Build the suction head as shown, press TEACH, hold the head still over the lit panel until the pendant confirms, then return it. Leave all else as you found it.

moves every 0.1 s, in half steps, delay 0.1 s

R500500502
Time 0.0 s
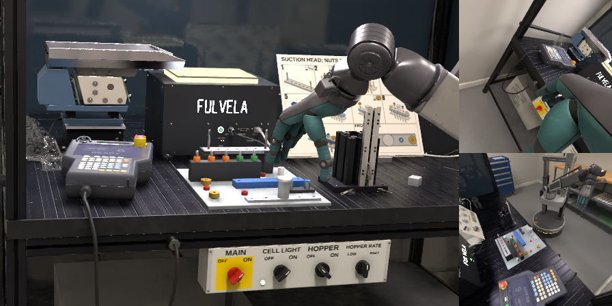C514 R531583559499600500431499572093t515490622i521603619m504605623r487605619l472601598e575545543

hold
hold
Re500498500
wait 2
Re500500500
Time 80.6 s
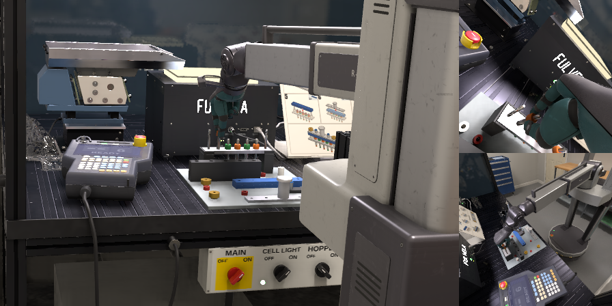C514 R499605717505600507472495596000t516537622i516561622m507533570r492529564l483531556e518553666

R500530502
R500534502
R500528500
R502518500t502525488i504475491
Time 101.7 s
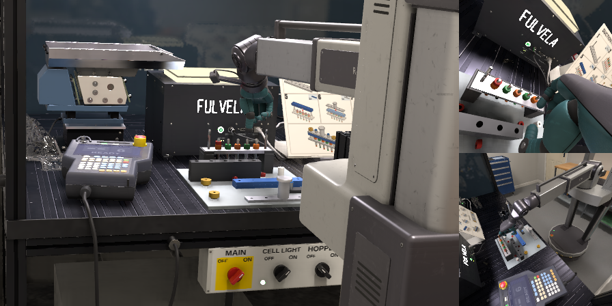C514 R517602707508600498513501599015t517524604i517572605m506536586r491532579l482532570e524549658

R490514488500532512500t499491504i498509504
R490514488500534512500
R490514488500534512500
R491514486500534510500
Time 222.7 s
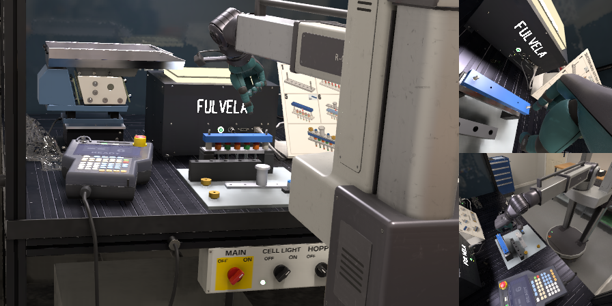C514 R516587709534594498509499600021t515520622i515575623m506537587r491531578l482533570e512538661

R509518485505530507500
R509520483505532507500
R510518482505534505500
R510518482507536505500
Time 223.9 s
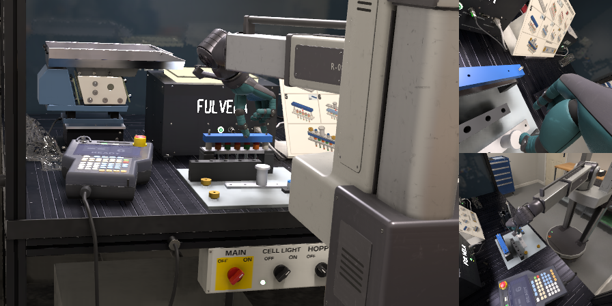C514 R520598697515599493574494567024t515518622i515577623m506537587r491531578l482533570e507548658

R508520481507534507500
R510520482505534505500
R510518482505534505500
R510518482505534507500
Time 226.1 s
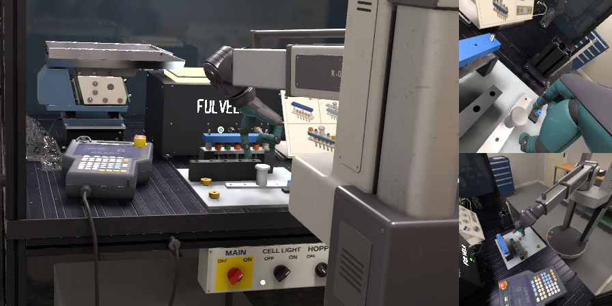C514 R523608687500600499593500537024t515518622i515577623m506537587r491531578l482533570e511555653

R504500503500462500500
R503500505500462500500
R505500505500462502500
R506500503502462502500
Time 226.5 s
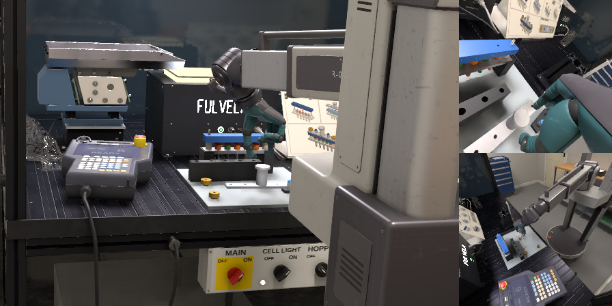C514 R524608688501600499579500562024t515518622i515577623m506537587r491531578l482533570e516555647

R504500503502462500500
R503500505500462500500
R503502505500462502500
R503502505500462502500
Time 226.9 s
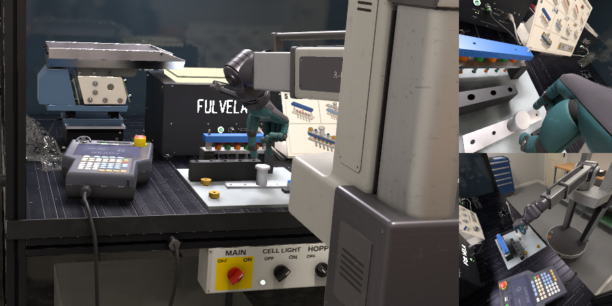C514 R524608689501600500558500581024t515518622i515577623m506537587r491531578l482533570e522555643

R504500503500464500500
R505500505502464500500
R504500503502462502500
R504500503500462502500
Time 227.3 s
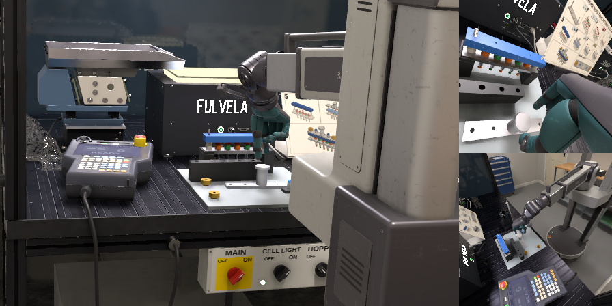C514 R524608689501600500534500594024t515518622i515577623m506537587r491531578l482533570e529555640

R503500505500462502500
R503500505500462502500
R503500505500462500500
R503500505500464500500
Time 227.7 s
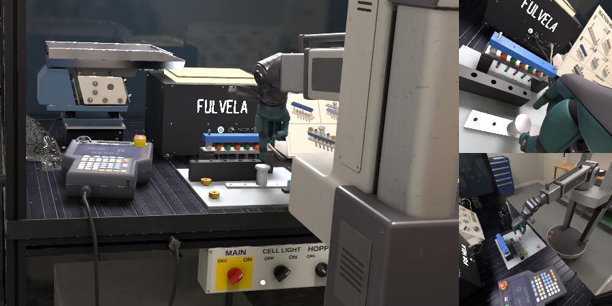C514 R525608690500600500506500600024t515518622i515577623m506537587r491531578l482533570e537555640

R503502505500466502500
R504500503500472502500
R504500503500480500500
hold
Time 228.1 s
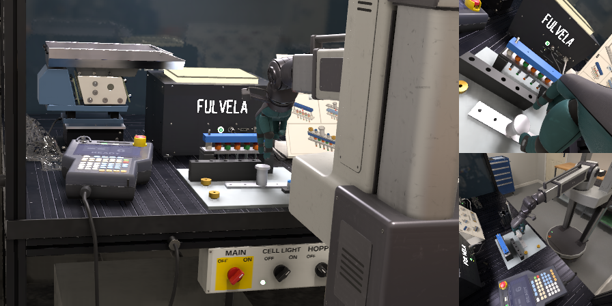C514 R525609690500600500482500598024t515518622i515577623m506537587r491531578l482533570e542555641

hold
R500500500500500502500
hold
hold
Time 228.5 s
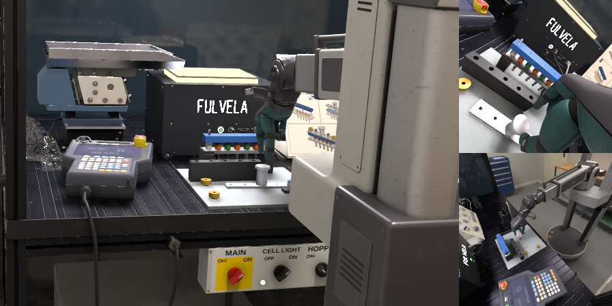C514 R525608690500600500478500598024t515518622i515577623m506537587r491531578l482533570e544555641

R500520502
R500540500
R500544500
R500540500
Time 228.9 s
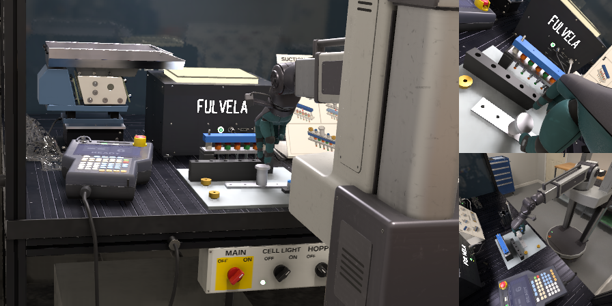C514 R525612690500600500478500598024t515518622i515577623m506537587r491531578l482533570e544558641

R500530502
R502522502
hold
R502502500
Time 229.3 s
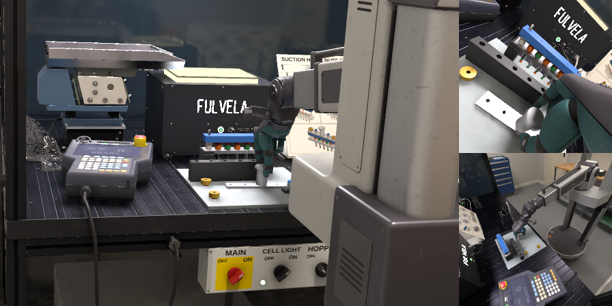C514 R525619690500600500478500598024t515518622i515577623m506537587r491531578l482533570e543564641

Rt500502500i500506500
Rt500505500i500503500
hold
Rt500504500
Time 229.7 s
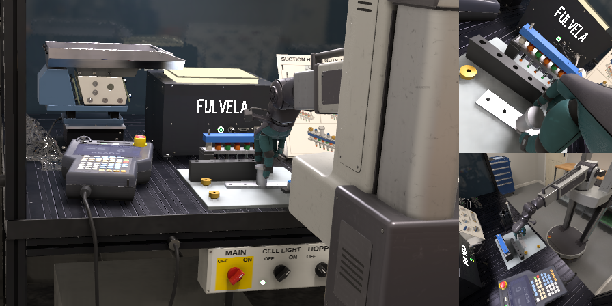C514 R525620690500600500478500598024t515520622i515581623m506537587r491531578l482533570e543564641

Rt500504500
hold
Rt500503500i500504500
Rt500503500
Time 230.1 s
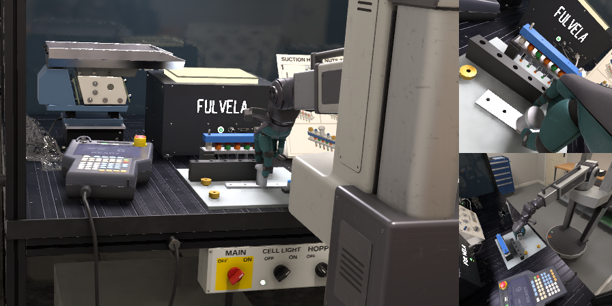C514 R525620690500600500478500598018t515525622i515580623m506537587r491531578l482533570e543564641

Rt500503500
Rt500503500i500502500
Rt500503500
Rt500500499i500499500
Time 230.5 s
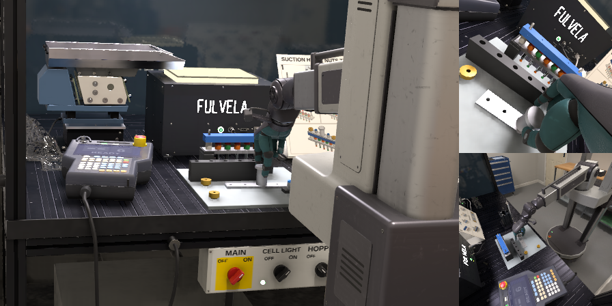C514 R525620690500600500478500598018t515528622i515584623m506537587r491531578l482533570e543564641

Rt500505498i500493500m500499498r500499498l501499499
Rt501511496i500487500m500498496r500499496l501499497
Rt502514495i501484499m500498496l502499496
Ri501489500m500498496r500499496l502499496
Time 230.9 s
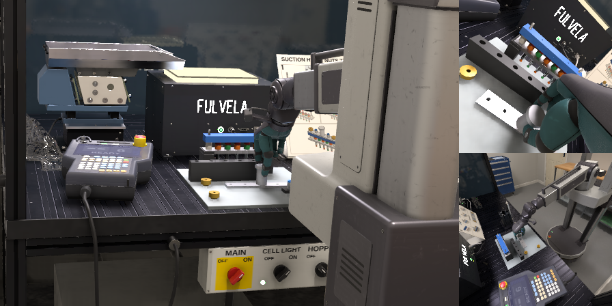C514 R525620690500600500478500598009t515532620i515578623m506536585r491531577l482532569e543564641

Rt501514496i501486498m500498496r500499496l502500496
Rt501515496i501486498m500498496r500499496l501499496
Rt501518495i501484497m501499496r500499496l501499496
Rm501499496r500499496l500499496
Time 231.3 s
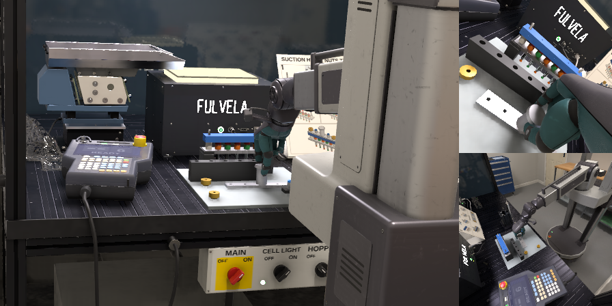C514 R525620690500600500478500598005t515533621i516574623m506533580r492530573l484531563e543564641

Rm500499496r500499496
R500496502m500499496r500499496l500500498
R500476502m500499496r500499496l501501498
R499454506
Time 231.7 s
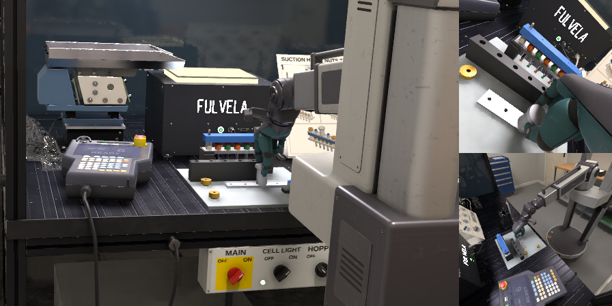C514 R525619690500600500478500598003t515535621i515574623m507532575r492528569l483530559e543564641

R492434519t503517494m500500497r500500497l500501499
R485422536
R475428556500498500500
R468440571502498500500m500501498r500501497
